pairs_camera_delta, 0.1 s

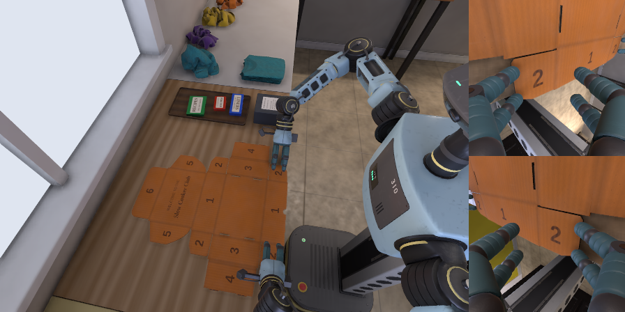R 167 31 960, -10 97 23, 13 -22 97, 60, tips 19 -38 131, 19 38 131, -19 38 131, -19 -38 131. L 110 308 768, 12 -11 99, 12 -99 -13, 59, tips 19 38 131, 19 -38 131, -19 -38 131, -19 38 131. Base. Camera 846, -1 -57 -82

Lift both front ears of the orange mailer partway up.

R: position x=-1 y=+1 z=-8 rotation rx=-0.1 ry=+0.0 rz=+0.0 grip=-1 thumb thumb_x=+0 thumb_y=+0 thumb_z=+0 index index_x=+0 index_y=+0 index_z=+0 middle middle_x=+0 middle_y=+0 middle_z=+0 ring ring_x=+0 ring_y=+0 ring_z=+0 | L: position x=+0 y=-7 z=-2 rotation rx=+0.1 ry=+0.0 rz=+0.0 grip=-1 thumb thumb_x=+0 thumb_y=+0 thumb_z=+0 index index_x=+0 index_y=+0 index_z=+0 middle middle_x=+0 middle_y=+0 middle_z=+0 ring ring_x=+0 ring_y=+0 ring_z=+0 | base forward=+0 left=+0 turn_left=+0.0
